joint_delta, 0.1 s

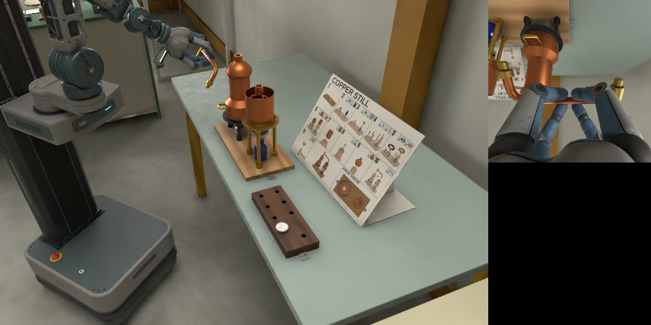R joints 2 -88 -5 146 27 -8 -19, 409 368 1004, 50 62 -60, -28 78 56, 17, tips 0 -17 156, 17 0 156, 0 19 156, -19 0 156. Torso joints 579. Base. Camera 1199 -687 1534, -43 68 -60, 86 51 -4

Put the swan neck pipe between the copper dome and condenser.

R538553450520459421429485t500524485i464500474m499464473r537500473 T498 B500500500
